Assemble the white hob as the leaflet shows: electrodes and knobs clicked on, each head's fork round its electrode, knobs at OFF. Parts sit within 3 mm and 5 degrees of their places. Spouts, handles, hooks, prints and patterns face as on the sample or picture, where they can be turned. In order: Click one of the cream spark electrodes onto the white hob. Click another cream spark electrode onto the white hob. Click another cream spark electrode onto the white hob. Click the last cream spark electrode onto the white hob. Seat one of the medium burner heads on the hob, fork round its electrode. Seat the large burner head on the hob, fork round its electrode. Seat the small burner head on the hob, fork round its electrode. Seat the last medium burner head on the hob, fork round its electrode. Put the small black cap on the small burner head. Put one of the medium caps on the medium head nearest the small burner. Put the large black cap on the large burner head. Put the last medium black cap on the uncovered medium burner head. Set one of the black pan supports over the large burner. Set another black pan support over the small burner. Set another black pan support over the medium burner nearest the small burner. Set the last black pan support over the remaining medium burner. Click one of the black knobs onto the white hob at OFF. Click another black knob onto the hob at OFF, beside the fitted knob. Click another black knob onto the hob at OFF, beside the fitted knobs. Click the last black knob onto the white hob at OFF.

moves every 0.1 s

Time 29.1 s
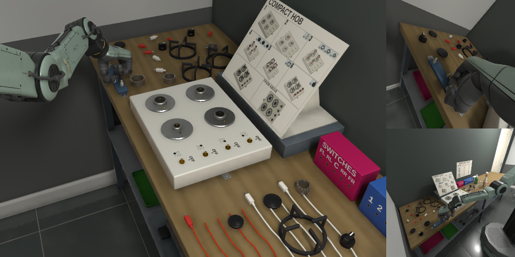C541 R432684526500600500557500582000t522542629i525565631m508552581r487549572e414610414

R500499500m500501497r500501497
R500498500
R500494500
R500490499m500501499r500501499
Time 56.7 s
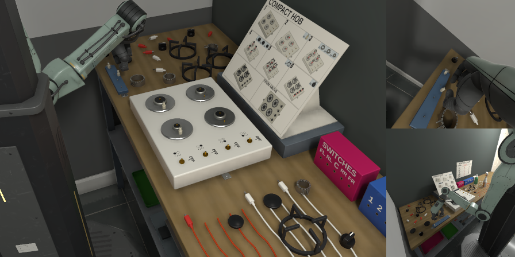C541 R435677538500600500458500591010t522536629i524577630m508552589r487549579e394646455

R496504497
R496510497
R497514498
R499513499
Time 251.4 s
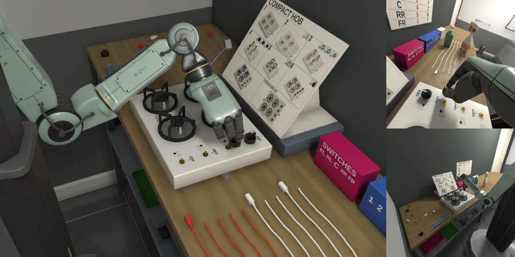C541 R521660431529595506533496406000t520544648i522568650m508554576r487551567e419642421

R492500508
hold
R500500501
R500500501
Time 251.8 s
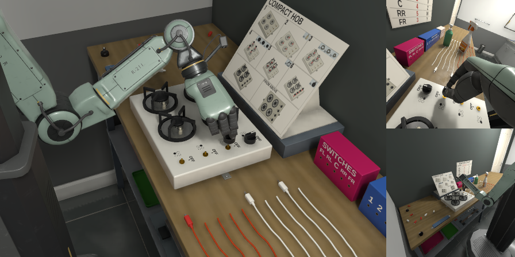C541 R519660433529596507532497405000t520544648i522568650m508554576r487551567e418642421

hold
hold
hold
R500503500500502500500
R500507501499503500500
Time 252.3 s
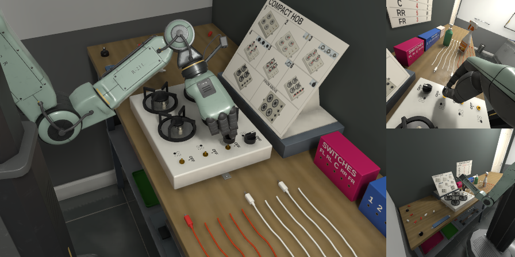C541 R519661433529596506531497405000t520544648i522568650m508554576r487551567e418642421

R500512501499502501500
R499514501500501501500
R499511500500501500500
R500507500
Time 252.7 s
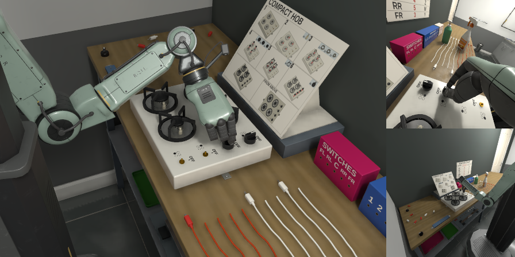C541 R519666433528596505529496404000t520544648i522568650m508554576r487551567e418642421

R500504500
R500503500
hold
hold
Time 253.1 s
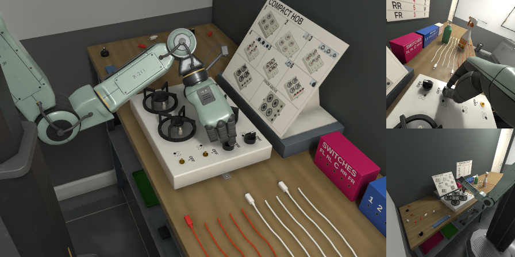C541 R519667433529596505529496404000t520544648i522568650m508554576r487551567e417642421

R500503500500499500500
R500503500500498500500
R500504500
R500507500
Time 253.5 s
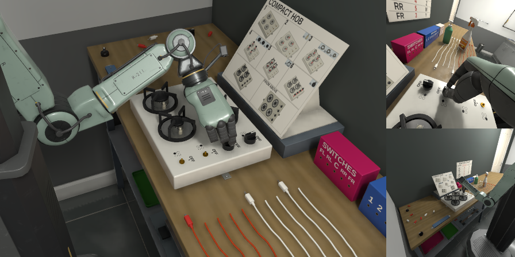C541 R519667433529596505531496405000t520544648i522568650m508554576r487551567e417642421

R500511500
R500516500
R500520500t501515495
R500523500
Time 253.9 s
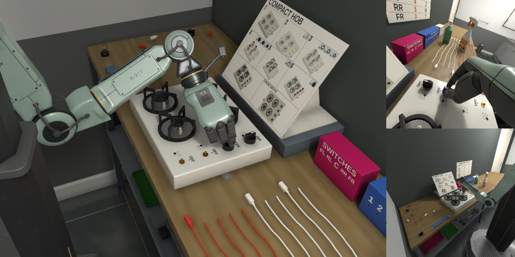C541 R519667433530595506530496405000t520543649i523567650m508554576r487551567e416642421

R500523501
R500522501
R501516501
R501509501
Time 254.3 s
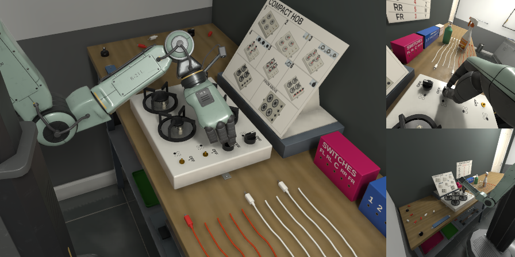C541 R519667433530595505530496405000t520543649i523567650m508554576r487551567e416642421

R500504501
R500500501
R500498500
R500497500
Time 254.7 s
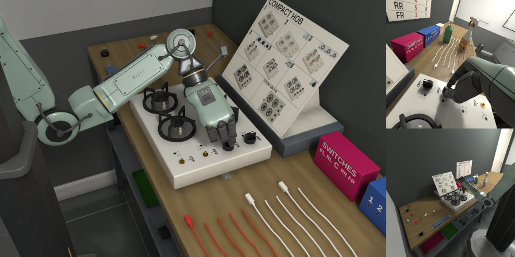C541 R519667433528596505531496405000t520544648i522568650m508554576r487551567e417642421

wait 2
Rt501507498i501492497
Rt501500500i501500500
Rt500499500i500501500
hold
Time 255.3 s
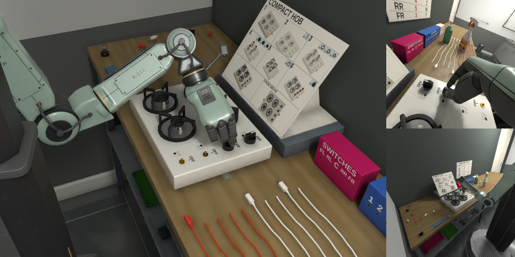C541 R519666433528596505531496405001t519542649i522570651m508554576r487551567e417642421

Rt500499500i499500500
Ri500501500
Rt500496500i499505500m500500501r500500501
R499500500t500493500i499507499m500499506r500498506
Rt500494500m500499505r500497508
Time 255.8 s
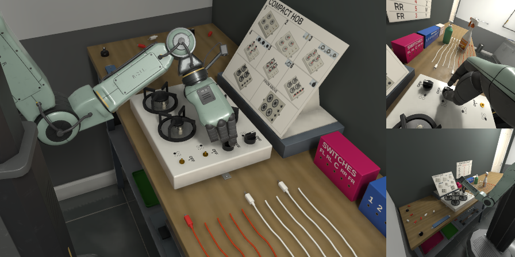C541 R519666433528596505531496405008t519537649i521575650m508553580r487550571e417642421

Rm499499509r500497508
Rr500499506
Rm500500506r500500504
Rr500501503
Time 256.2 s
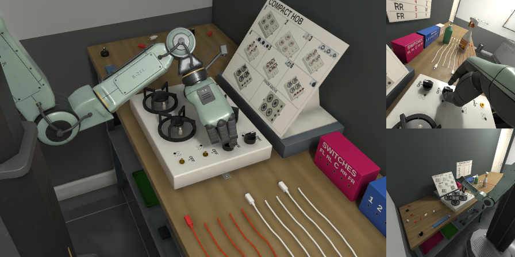C541 R519666433528596505531496405011t519535649i521578650m508552588r487548578e417642421

Rm500500502
Rr500500501
Rm500500501
hold
R500499500t500496500i499504500
R500498500t500495500i499505500
R499493501i499504500
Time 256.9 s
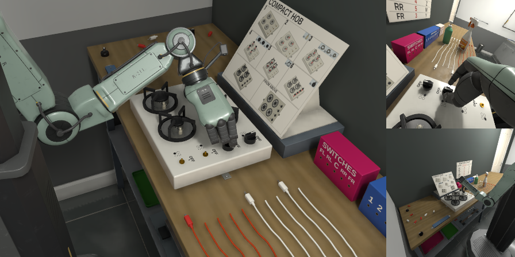C541 R519666433528596505531496405015t519532649i520581650m508552589r487548580e417642421

R498485504500499500500
R495479511500496500500
R489476521500493500500
R484479531500491500500
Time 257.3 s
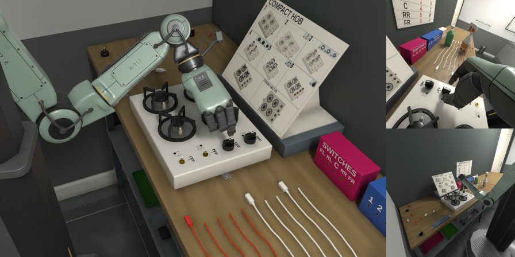C541 R517659437528596506535496406018t519530649i520582650m508552589r487548580e418642423

R480485538501489501500
R477491542501488501500
R475497544500487500500
R474500545500486500500
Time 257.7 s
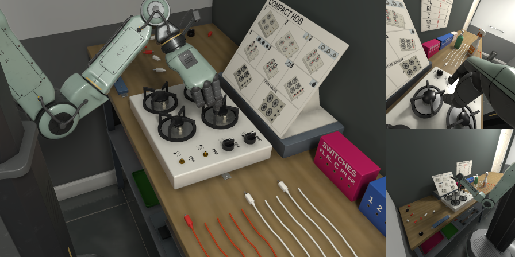C541 R507653457526596512552496415018t519530649i520582650m508552589r487548580e414642426

R473501545501487501500
R473501544501487501500
R473501544501487501500
R472502543501488501500
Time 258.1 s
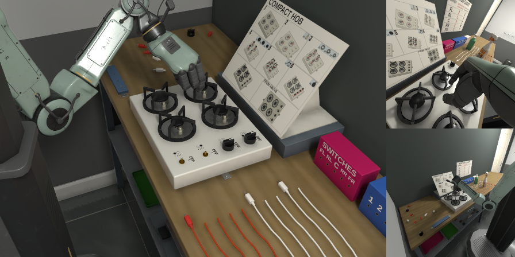C541 R495653477523596517568497427018t519530649i520582650m508552589r487548580e409642430

R471503543501488501500
R471504543501488501500
R471506542501488501500
R470508541501489500500
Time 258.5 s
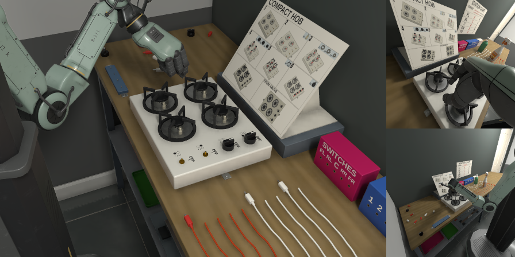C541 R482655497519596521580497440018t519530649i520582650m508552589r487548580e406642434

R470509541501490500500
R470510541501490501500
R469510540501490501500
R468510539501490501500
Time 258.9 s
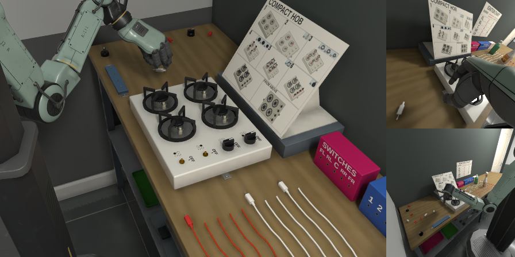C541 R468659515515596524588498453018t519530649i520582650m508552589r487548580e403641438

R468510540501490501500
R468510540501491501500
R467510538501492501500
R467509538501491501500
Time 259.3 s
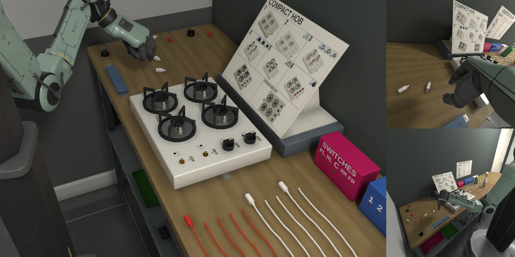C541 R455663531512596526593498464018t519530649i520582650m508552589r487548580e399639445

R466509538501492501500
R466509538501492501500
R466510537501492501500
R465510536501492501500
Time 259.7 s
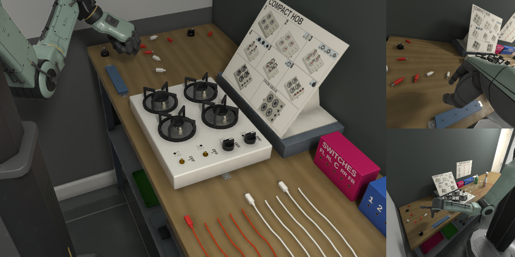C541 R440667548508596528597499476018t519530649i520582650m508552589r487548580e396635454

R464509536501493500500
R464509536501493500500
R464509535500493501500
R468508532500494501500
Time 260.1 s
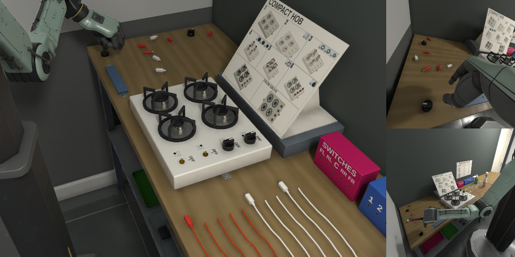C541 R422672567504596528599499488018t519530649i520582650m508552589r487548580e390629465

R473507526501495501500
R481505518501496501500
R491502509
R497500503
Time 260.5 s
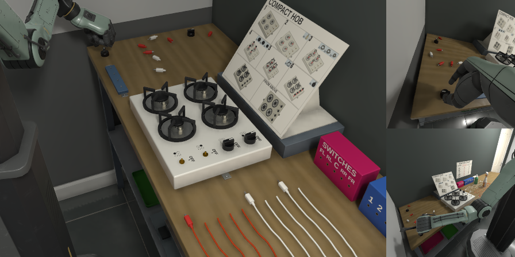C541 R413675575502596529600500493018t519530649i520582650m508552589r487548580e387624471

R500500501500499500500
hold
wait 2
R500500499
hold
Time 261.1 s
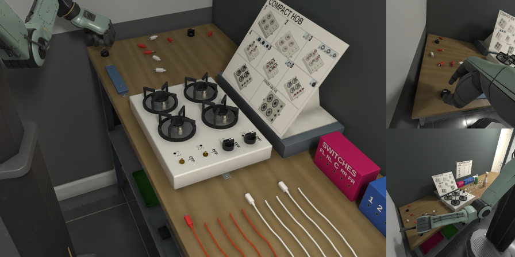C541 R413675576502596529600500494018t519530649i520582650m508552589r487548580e387624471

hold
hold
R500501500500497500500t500505500i500497500
R501502500500493500500t500506500i500496500
R502505501501489500500t500506500i500496500
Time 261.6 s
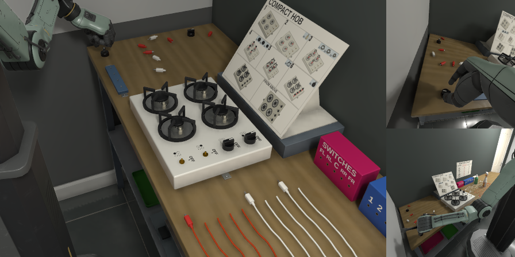C541 R413675576500596529600500499013t519534649i520580650m508552589r487548580e388626469

R502508501501486500500t500505500i500495500
R501511500500490500500t500504500i500495500
R501512500500496500500t500504500i500495500
R500508501t500504500i500495500
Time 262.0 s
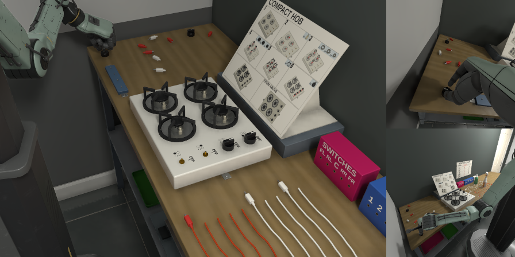C541 R414679576496596529599500514005t519539649i521574650m508552589r487548580e389629465

Rt500504500i500495500
Rt500504500i501495500
Rt500504500i501495500
Rt500502499i500497499
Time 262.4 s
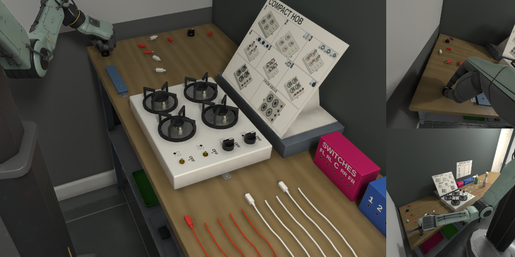C541 R414680576496596529599500514000t519542649i521570651m508552589r487548580e389629465

Rt501508497i501492497m500500498r500500498
Rt501513495i502487495m500499496r500500496
Rt502515495i503485495
Rm500500496r500500496
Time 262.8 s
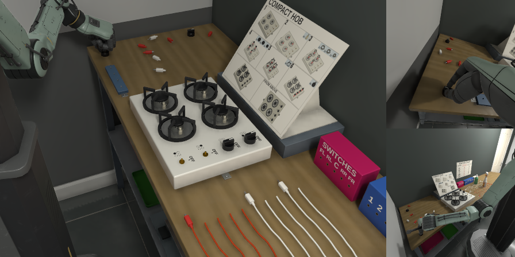C541 R414680576496596529599500513000t519544648i522568650m508552586r487548576e389629465

Rm500500496r500500497
Rt502515495m500500496r500500497
R500499500m500500496r500501497
R500497500
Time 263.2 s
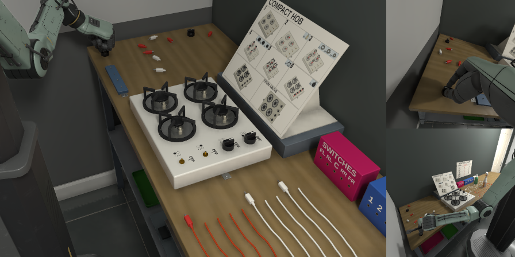C541 R414680576496596529599500513000t519544648i523568650m508552582r487549573e389629465

R501493499m500500496r500501497
R502487497
R507481492500501500500m500501497r500501497
R514478485500503500500
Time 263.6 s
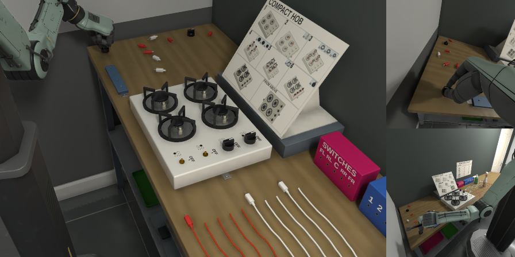C541 R415676575496596529599500513000t519544648i523568650m508552578r487550570e390630464

R523478476500506500500
R529481468500507500500m500501499r500501499
R532484464500508499500
R534487461499509499500
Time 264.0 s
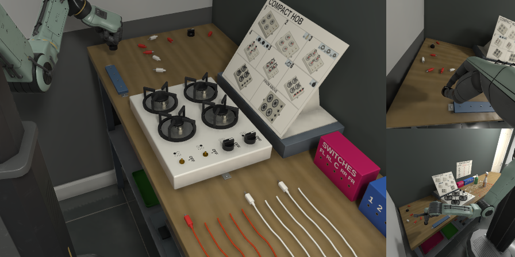C541 R425667563499595530600500505000t519544648i523568650m508553576r487551568e393634456

R534489460499509499500
R534490460499509499500
R533490459499509499500
R532489459499510499500
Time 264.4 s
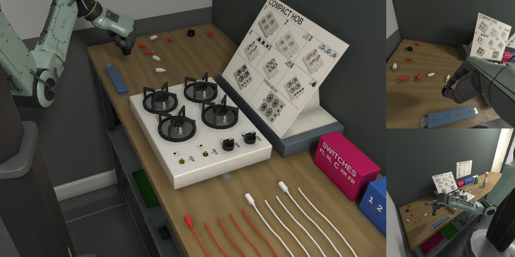C541 R442661543504595529599499489000t519544648i523568650m508554576r487551567e397639446

R532489459499510499500
R531490458499510499500
R531490457499510499500
R531489457499511499500
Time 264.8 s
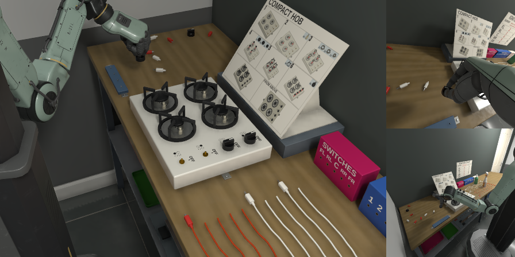C541 R454656526509596528597498477000t519544648i523568650m508554576r487551567e399642437

R530489457499511499500
R529489458499511499500t503515495
R528491457499512499500
R528492456499512499500
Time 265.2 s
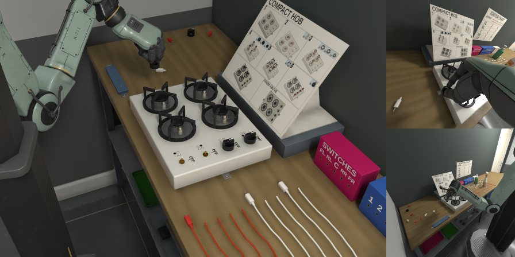C541 R468651504514596526591497459000t520544648i523568650m508554576r487551567e401643431

R528494455498513499500
R527496454498513499500
R526498454499513499500
R526500454499514499500
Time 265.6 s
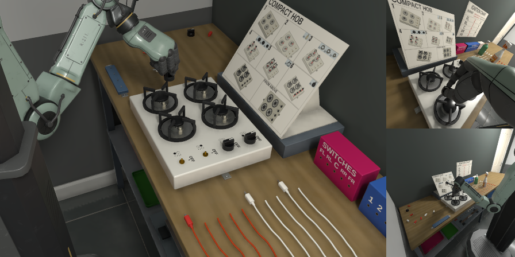C541 R480649484519596522582496442000t520544648i523568650m508554576r487551567e403644425

R526501453499514499500
R525500453499515499500
R524500453498515499500
R523501453498515500500
